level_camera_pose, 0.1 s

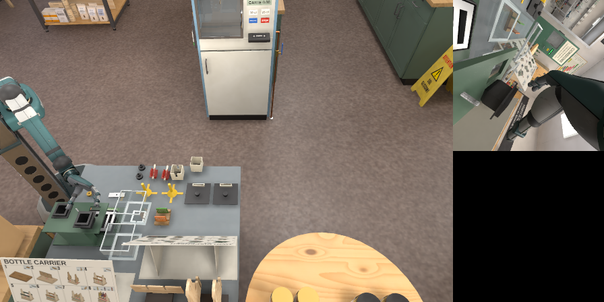R -653 1068 630, 9 14 -99, 100 1 10, 96, tips 15 -12 123, 24 106 124, 7 105 125. Base. Camera 2067, -4 76 64, 100 5 0
R337767407509514401600501510096t500500500i500500500m500500500 B500500500

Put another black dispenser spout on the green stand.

R337767408509521403600498509080t500513501i500488501m500488500
